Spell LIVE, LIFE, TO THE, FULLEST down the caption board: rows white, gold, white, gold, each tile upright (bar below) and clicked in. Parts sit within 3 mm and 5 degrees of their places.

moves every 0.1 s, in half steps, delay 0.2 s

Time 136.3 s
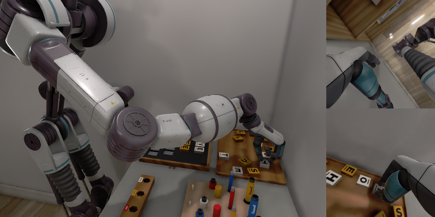C522 R602631447504600509592499461003t521540653i524574656m509555593e479573385 L426653541427563527438422513119t521514652i530370654m506370654e345598569

Rt501510497i502489496m500500497
Rt502516494i503484493m500499496
Rt502518494i503482493m500500496
Rm500500496
Rm500500496
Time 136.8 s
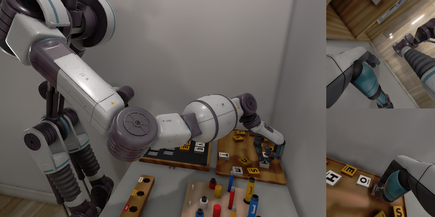C522 R602631447504600509592499461001t521541654i524570655m509554590e479573385 L426653541427563527438422513119t521514652i530370654m506370654e345598569

Rm500500496
hold
Rm500500496
R500496500
R500488500m500500496
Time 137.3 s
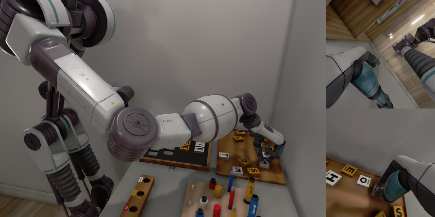C522 R602631447505600509592499461001t521541653i524570655m509555584e479573385 L426653541427563527438422513119t521514652i530370654m506370654e345598569

R500474500
R498468501m500501498e505484492
R487472511500494500500e501486487
R471480524499484503500
R448488542499470503500
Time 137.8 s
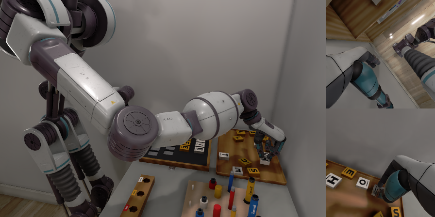C522 R602626447505600509592499461001t521541653i524570655m509555579e480572384 L427653541427563527438422513119t521514652i530370654m506370654e345598569

R430488557498458501500
R412496571498448501500e475498463
R401498583499442503500e477494464
R398498585500438504500e481494469
R396502585500438504500e486494475
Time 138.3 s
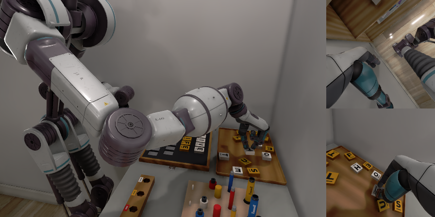C522 R586623459501600507600499491002t521541653i524570655m509555579e475571376 L426653541427563527438422513119t521514652i530370654m506370654e345598569

R396500585501438504500e493492481
R397500587504438505500e498492490
R396502585505438507500e506492498
R397500587504438505500e510490505
R397500587504438505500
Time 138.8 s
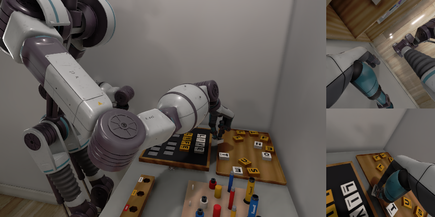C522 R558623482496600505589501546002t520541653i524570655m509555579e472569370 L426653541427563527438422513119t521514652i530370654m506370654e345598569

R398500587505438507500
R404502580507444506500
R416502571507450506500
R432504556504460505500
R448506544504468505500e518500523
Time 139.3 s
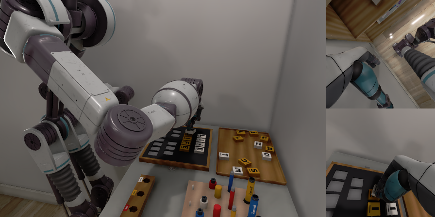C522 R531623504490599504551502586002t520541653i524570655m509555579e476568374 L426653541427563527438422513119t521514652i530370654m506370654e345598569

R466510528504480505500e511502517
R482512515503488503500
R494514507
R499514503
hold
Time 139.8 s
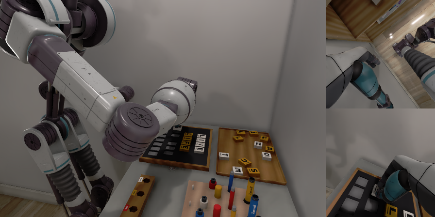C522 R518625514486599504527500596002t520541653i524570655m509555579e479569380 L426653541427563527438422513119t521514652i530370654m506370654e345598569

hold
hold
R498504501500502500500
R498506501500504500500
R498508501
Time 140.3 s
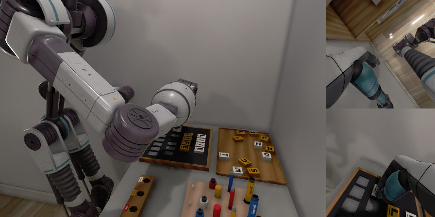C522 R518626514486599504527500596002t520541653i524570655m509555579e479570380 L426653541427563527438422513119t521514652i530370654m506370654e345598569

R500510500
R500512500
R501512502
R500514500
R500520500
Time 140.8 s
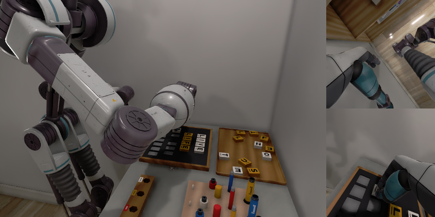C522 R518629515486599505528500596002t520540653i524570655m509555579e478571381 L426653541427563527438422513119t521514652i530370654m506370654e345598569

R500528500
R499532498
R499534498
hold
R499524498
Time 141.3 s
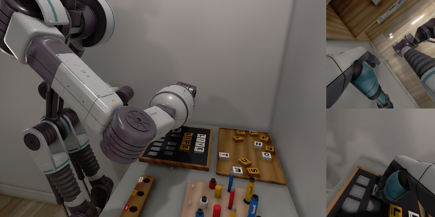C522 R518629515486599505528499596002t520540654i524569655m509555579e478572381 L426653541427563527438422513119t521514652i530370654m506370654e345598569

R499514498
R499508498
R499502498
R499500498
hold
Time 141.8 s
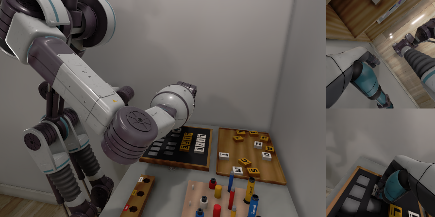C522 R518629515486599504528500596002t520540654i524569655m509555579e478572381 L426653541427563527438422513119t521514652i530370654m506370654e345598569

hold
hold
R500498500
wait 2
R500500500t503517495i503485494m500500501
Rt502510497i501494497m500498504
R500502500t501502499i499504499m500500507
R498500501t500503500i499503500m500498510
R498492501t501499500i499507500m500500506
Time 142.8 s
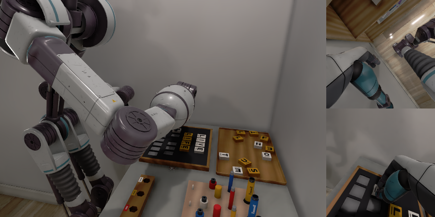C522 R518629515486599504528500596001t521540653i525570655m509554582e478572381 L427653541427563527438422513119t521514652i530370654m506370654e345598569

R502484499t501497500i499507500
R514480492499506498500i499505500m500500503
R529484480497516499500t500498500m499500503
R553488465497526499500e496486480
R574490452497536499500m500501502e493488477
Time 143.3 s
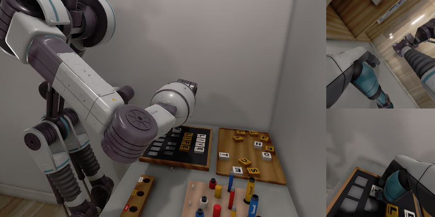C522 R520626513487599504531500595008t521538653i523578655m509554591e478570380 L427653541427563527438422513119t521514652i530370654m506370654e345598569

R593494440497546497500e489494476
R604500432497554497500e486500482
R609500428497556497500
R609500428497556497500
R609504428496556495500
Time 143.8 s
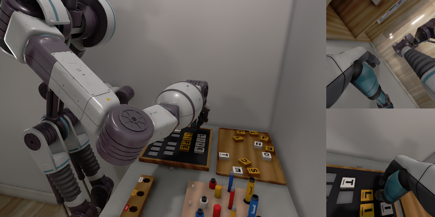C522 R543624499490599506566502575009t521538653i523579655m509555593e476568375 L427653541427563527438422513119t521514652i530370654m506370654e345598569

R612502429496556495500e505504509
R612500429497556497500e510502515
R612500429497556497500e513502523
R610502429499556496500e518504530
R608502430499556496500e522502534
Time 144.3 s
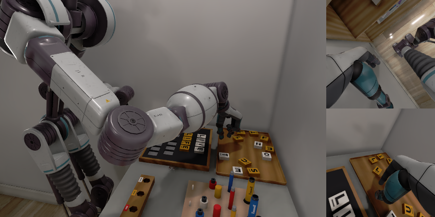C522 R573624480495600508594502533009t521538653i523579655m509555593e476569376 L426653541427563527438422513119t521514652i530370654m506370654e345598569

R601502435499552496500e524500540
R592500443499546496500e526496539
R573508455499536496500e523498536
R555514464499528498500e517500532
R536514477499520498500e509502524
